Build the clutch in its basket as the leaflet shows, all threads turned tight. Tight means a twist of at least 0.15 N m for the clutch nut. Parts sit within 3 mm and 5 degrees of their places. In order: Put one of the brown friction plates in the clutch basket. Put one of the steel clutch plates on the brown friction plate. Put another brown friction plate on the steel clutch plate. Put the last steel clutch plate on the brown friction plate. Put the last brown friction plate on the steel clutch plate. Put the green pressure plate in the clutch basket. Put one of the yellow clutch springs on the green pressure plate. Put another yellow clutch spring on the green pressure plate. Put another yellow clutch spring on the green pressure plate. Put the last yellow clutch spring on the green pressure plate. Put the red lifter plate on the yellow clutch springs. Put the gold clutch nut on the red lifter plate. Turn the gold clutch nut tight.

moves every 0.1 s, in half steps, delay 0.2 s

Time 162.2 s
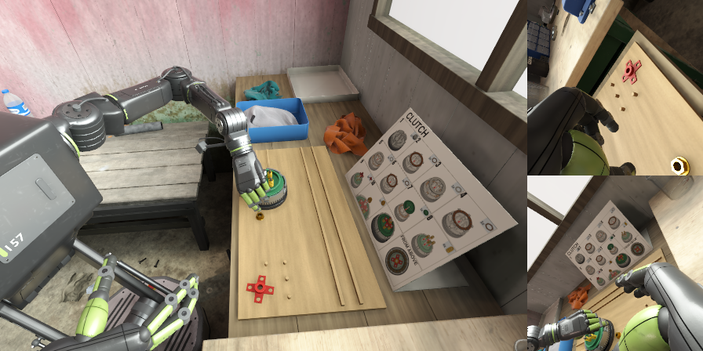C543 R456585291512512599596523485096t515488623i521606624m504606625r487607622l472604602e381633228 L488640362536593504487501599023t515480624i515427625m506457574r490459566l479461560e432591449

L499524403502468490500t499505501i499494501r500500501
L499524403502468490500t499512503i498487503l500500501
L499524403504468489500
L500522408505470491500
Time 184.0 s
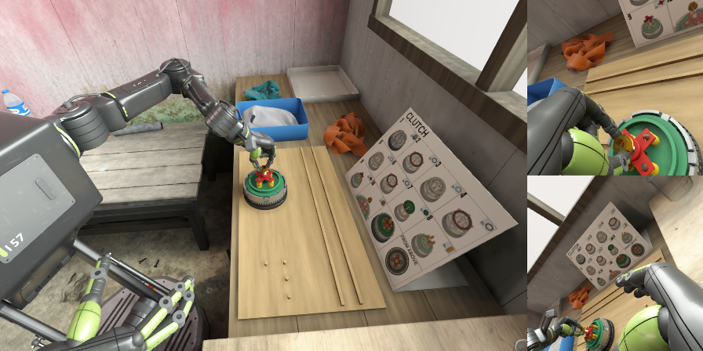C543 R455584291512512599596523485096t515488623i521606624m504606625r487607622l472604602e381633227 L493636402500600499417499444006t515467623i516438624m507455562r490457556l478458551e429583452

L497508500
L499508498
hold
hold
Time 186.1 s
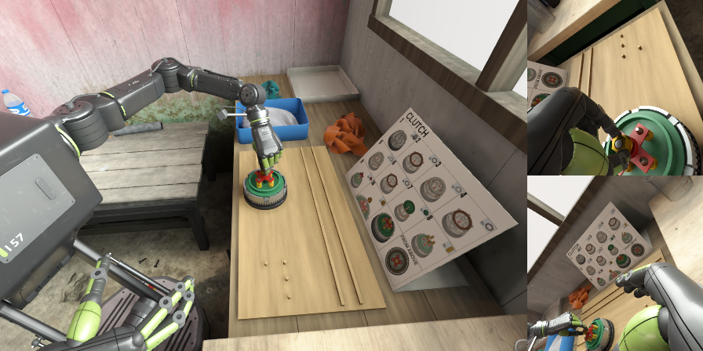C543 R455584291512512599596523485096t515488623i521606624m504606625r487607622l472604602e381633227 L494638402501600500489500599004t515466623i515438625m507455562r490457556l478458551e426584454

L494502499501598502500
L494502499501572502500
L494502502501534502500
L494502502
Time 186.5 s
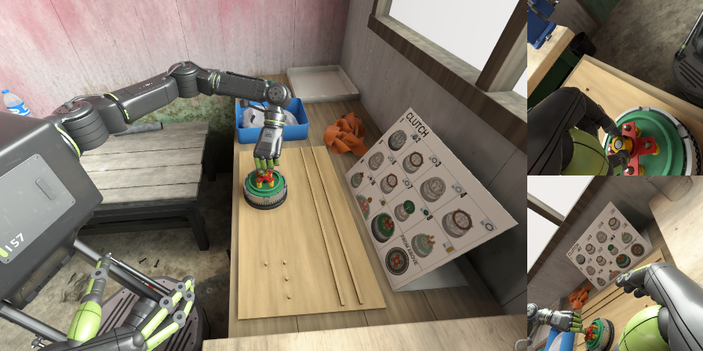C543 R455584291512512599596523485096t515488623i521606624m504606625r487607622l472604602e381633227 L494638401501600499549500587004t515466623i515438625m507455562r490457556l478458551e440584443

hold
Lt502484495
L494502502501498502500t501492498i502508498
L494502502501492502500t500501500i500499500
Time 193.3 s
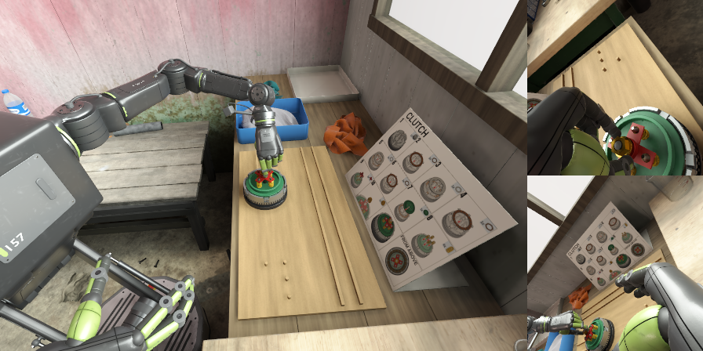C543 R455584291512512599596523485096t515488623i521606624m504606625r487607622l472604602e381634228 L494638401500600500460499591013t516473624i515435625m506455563r490458556l478458551e420584457

L499498498499424498500i500501499
L497498500499424498500
L497498500499424498500
L496496498500422500500
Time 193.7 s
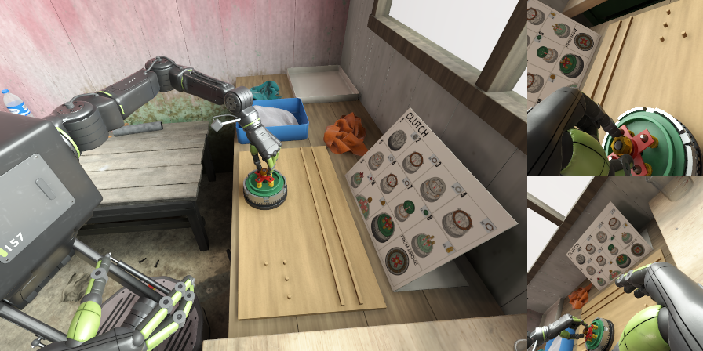C543 R455584291512512599596523485096t515488623i521606624m504606625r487607622l472604602e381634228 L494638401500600500419500559012t516472624i515435625m506455563r490458556l478458551e413583460

L497496500500418500500i500501500
L500496500499412498500
Re499500498 L499498498499404498500e560498472
L499498498499398498500
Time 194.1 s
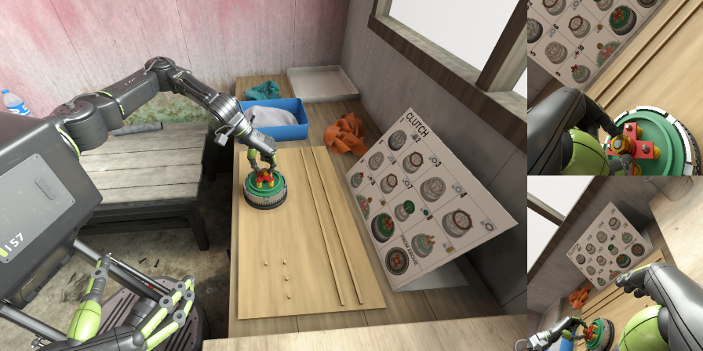C543 R455584291512512599596523485096t515488623i521606624m504606625r487607622l472604602e381634228 L493638402500600500400500502012t516472624i515435625m506455563r490458556l478458551e417584458

L500496500500394500500
L497498500500400500500
L496498498500438500500i500499500m500500502r500502502l500500502
L496498498501478502500t499501500i500498500m500501507r500501506l501502505
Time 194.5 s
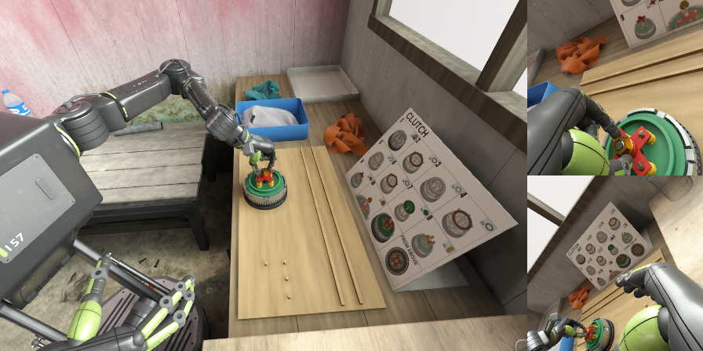C543 R455584291512512599596523485096t515488623i521606624m504606625r487607622l472604602e381633228 L493638402501600500433500426012t516472624i515436625m506455562r490458556l478458551e434583448

Lm500501505r500501505l501503504
Lm500501507l501502505
Lt499496501i500503501m500500507r500500505l500501505
Li500503501m500500506
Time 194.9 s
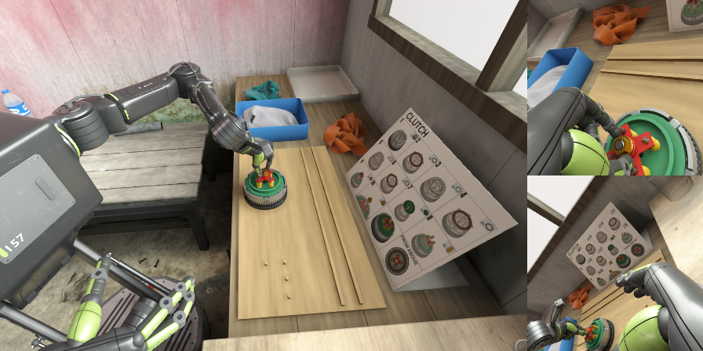C543 R455584291512512599596523485096t515488623i521606624m504606625r487607622l472604602e381633228 L493638402500600500440500420013t516473624i515434625m506456568r490460561l479460555e437584446

L500498500t500495500i500503500
L498498501500502500500t500500499i500506500
L497498500500504500500t501493498i501506498l501500499
L497498500500516500500t501490498i501508498m500500498r500500498l501500498
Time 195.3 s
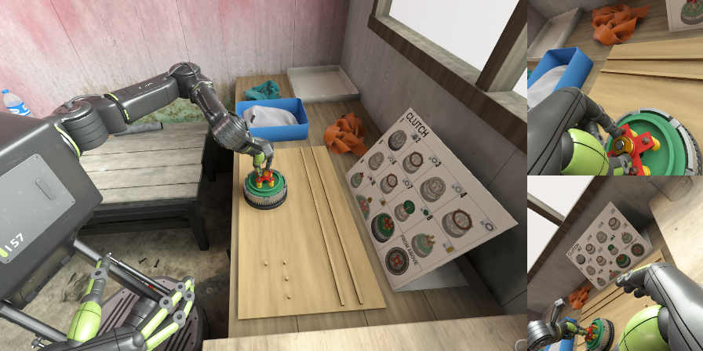C543 R455584291512512599596523485096t515488623i521606624m504606625r487607622l472604602e381633228 L493638402500600500440500420009t515471625i515436626m506456574r490460566l478461560e436584446

L499498498500532500500m500500497l501500497
L499498498500560500500t500491498i501507498r500500497
L499500498500584500500t500490497i501508497m500500497r500500497l500500498
L497500500500594500500t501489497i502510497m500500497l500499498
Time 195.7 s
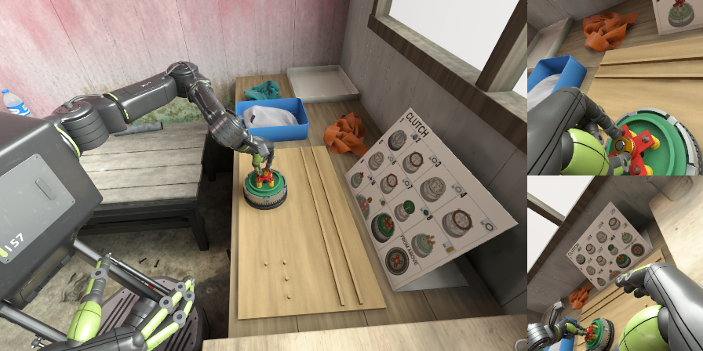C543 R455584291512512599596523485096t515488623i521606624m504606625r487607622l472604602e381634228 L493638402500600500426500433006t515468624i515439625m506456572r490460564l479461558e431584450

L497500500500596500500t501488497i502511497m500500497r500499498
L499500498500592500500t500488496i502513496m500500497r500499498l500499498
L497500497500586500500t500486496i502514496m500500497r500499498l500499498
L497500497500582500500t500485495i502515495r500499498
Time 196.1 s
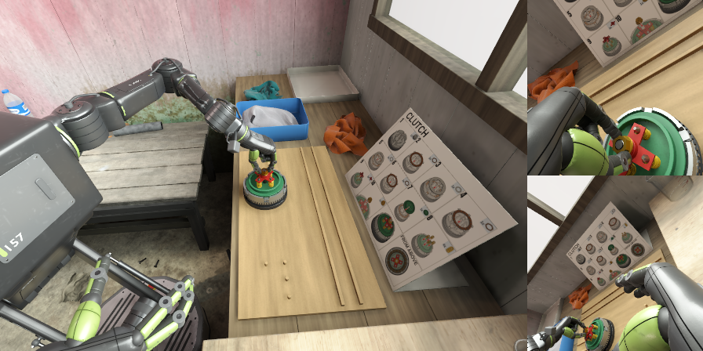C543 R455584291512512599596523485096t515488623i521606624m504606625r487607622l472604602e381634228 L494638402500600500400500506005t516468624i516438625m507456568r490459561l479460555e416584458

L499500498500578500500t501484495i503516494m500500498r500499498l500500498
L499500498500574500500t501483495i503517494m500500498r500499498l500500498
L497500500501574502500t502482494i503518493
L496500498501578502500t502481493i503519493m500499498r500499498l500499499
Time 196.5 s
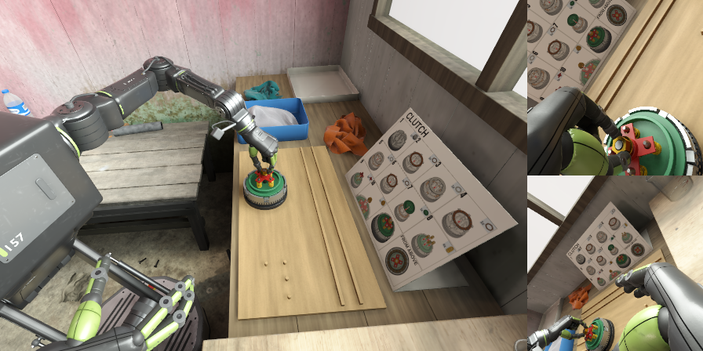C543 R455584291512512599596523485096t515488623i521606624m504606625r487607622l472604602e381634228 L494638402500600500417500555005t515467624i516439625m507456566r490458559l478459553e413584459

L497502497501584502500
Re499500498 L497502497501592502500e560496472
L496502498501596502500
L496502498501598502500
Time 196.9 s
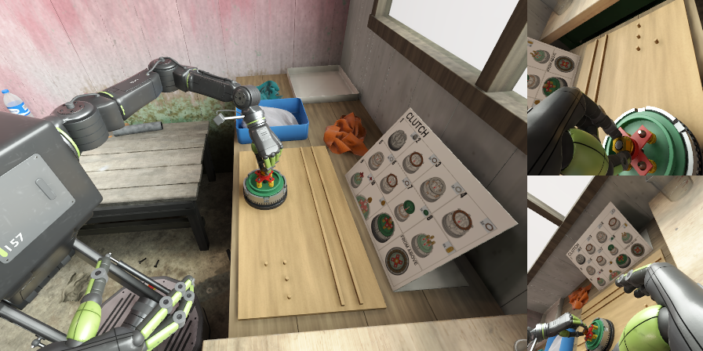C543 R455584291512512599596523485096t515488623i521606624m504606625r487607622l472604602e381633228 L494638401501600500463500593005t515468624i516439625m507455564r490457557l478458552e422584456

L497502497503598503500
L497500497504598502500
L496500498503572500500
L496500498503532500500
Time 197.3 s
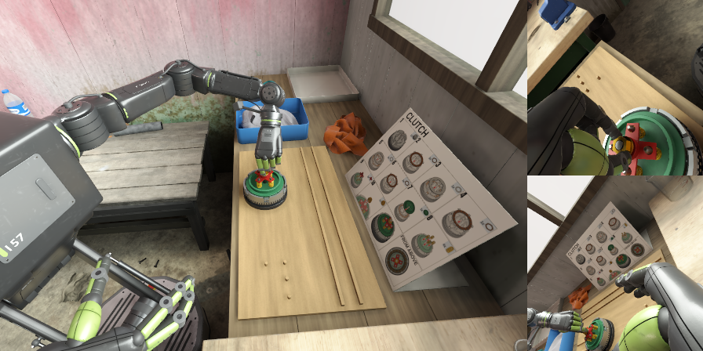C543 R455584291512512599596523485096t515488623i521606624m504606625r487607622l472604602e381633227 L494638401500600499535501594005t516468624i516440625m507455564r490457557l478458552e438583445

L496500498503508500500t500480493m500500499l500500499
hold
Li503517494
L497500500503496500500t500491497i501508497
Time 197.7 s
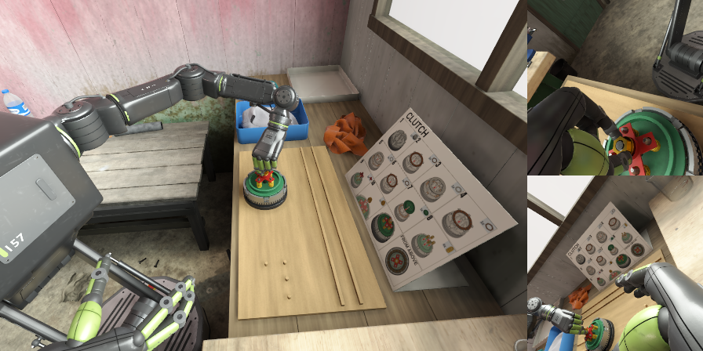C543 R455584291512512599596523485096t515488623i521606624m504606625r487607622l472604602e381633227 L494638401500600499556501583006t516468624i516440625m507455563r490457557l478458551e441584442

L497500500503492500500t501500500i500499500m500500501l500500501
L497500500502480499500t501503500i500498500
L497500500502462499500t501504500i500496500e475496526
L496500501500438500500
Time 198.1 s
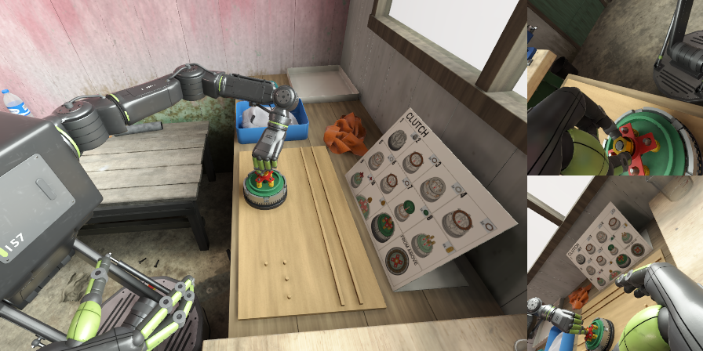C543 R455584291512512599596523485096t515488623i521606624m504606625r487607622l472604602e381633227 L494638401500600499552500585007t515469624i516439625m507455563r490457556l478458551e439584443

L496500501500416500500
L497498503500404500500t500501500
L498494501499402498500
L497496500497406497500
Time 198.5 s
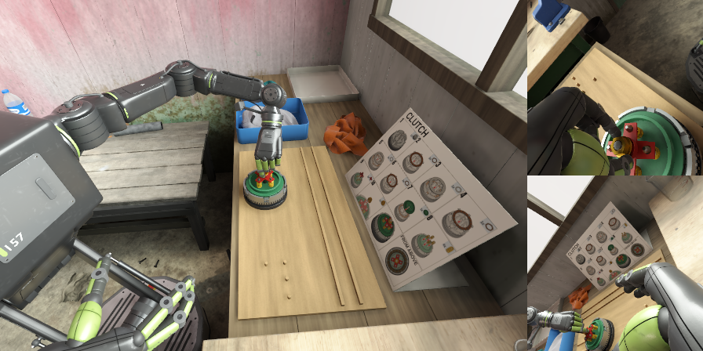C543 R455584291512512599596523485096t515488623i521606624m504606625r487607622l472604602e381633227 L494639401500600501503499600013t516473624i516435625m507455564r490457556l478458552e427583453

L497498500499414498500
L499496498499420498500
L499496498499422498500
L496496498499422498500
